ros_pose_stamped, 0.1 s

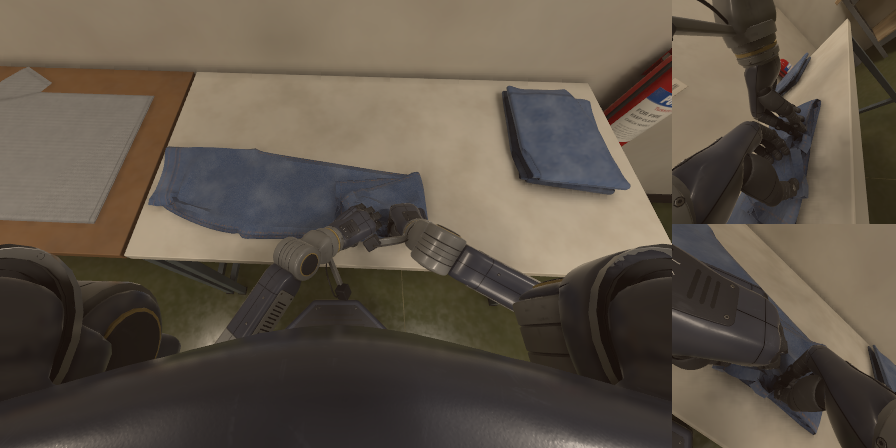R 336 -147 855, 0 0 -100, 100 4 0, 0, tips 16 42 125, 21 51 126, 7 50 126, -12 47 122, -28 49 109. L 338 -74 856, 36 -22 -91, -46 80 -38, 36, tips 15 -21 124, 21 -72 125, 4 -72 125, -12 -72 122, -27 -74 109. Base. Head 0 66. Camera 91 -1 1458, 41 0 -91, 0 -100 0
right_pose: {position: {x: 0.3358, y: -0.1474, z: 0.8552}, orientation: {x: 0.691, y: 0.722, z: 0.000, w: 0.000}}
right_gripper: {position: 0.0000}
right_thumb: {thumb_x: 0.0156, thumb_y: 0.0424, thumb_z: 0.1250}
right_index: {index_x: 0.0214, index_y: 0.0513, index_z: 0.1260}
right_middle: {middle_x: 0.0073, middle_y: 0.0502, middle_z: 0.1260}
right_ring: {ring_x: -0.0123, ring_y: 0.0474, ring_z: 0.1219}
right_little: {little_x: -0.0275, little_y: 0.0489, little_z: 0.1092}
left_pose: {position: {x: 0.3382, y: -0.0737, z: 0.8558}, orientation: {x: -0.269, y: 0.939, z: -0.159, w: 0.147}}
left_gripper: {position: 0.0356}
left_thumb: {thumb_x: 0.0153, thumb_y: -0.0214, thumb_z: 0.1245}
left_index: {index_x: 0.0210, index_y: -0.0720, index_z: 0.1254}
left_middle: {middle_x: 0.0042, middle_y: -0.0720, middle_z: 0.1251}
left_ring: {ring_x: -0.0122, ring_y: -0.0724, ring_z: 0.1221}
left_little: {little_x: -0.0275, little_y: -0.0743, little_z: 0.1093}
base: {forward: 0.0000, left: 0.0000, turn_left: 0.000}
head: {pan: 0.000, tilt: 1.152}

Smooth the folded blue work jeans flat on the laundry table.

right_pose: {position: {x: 0.3359, y: -0.1472, z: 0.8551}, orientation: {x: 0.691, y: 0.722, z: 0.000, w: 0.000}}
right_thumb: {thumb_x: 0.0199, thumb_y: 0.0817, thumb_z: 0.1028}
right_index: {index_x: 0.0186, index_y: 0.0283, index_z: 0.1142}
right_middle: {middle_x: 0.0048, middle_y: 0.0380, middle_z: 0.1193}
right_ring: {ring_x: -0.0123, ring_y: 0.0476, ring_z: 0.1219}
right_little: {little_x: -0.0277, little_y: 0.0496, little_z: 0.1092}
left_pose: {position: {x: 0.3389, y: -0.0743, z: 0.8535}, orientation: {x: -0.269, y: 0.939, z: -0.159, w: 0.147}}
left_gripper: {position: 0.0354}
left_thumb: {thumb_x: 0.0154, thumb_y: -0.0208, thumb_z: 0.1249}
left_index: {index_x: 0.0210, index_y: -0.0728, index_z: 0.1257}
left_middle: {middle_x: 0.0042, middle_y: -0.0720, middle_z: 0.1252}
left_ring: {ring_x: -0.0122, ring_y: -0.0727, ring_z: 0.1227}
left_little: {little_x: -0.0275, little_y: -0.0744, little_z: 0.1094}
base: {forward: -0.0001, left: 0.0000, turn_left: 0.000}
